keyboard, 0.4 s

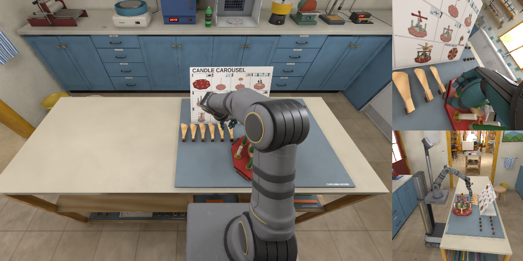R 143 591 488, -1 100 -5, 91 3 41, 22, tips 13 22 104, 20 57 105, 5 56 105. Base. Head 0 52. Camera 721, 0 78 62, 100 0 0

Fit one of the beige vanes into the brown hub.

> d27 f44 w14 e15 l1 x1
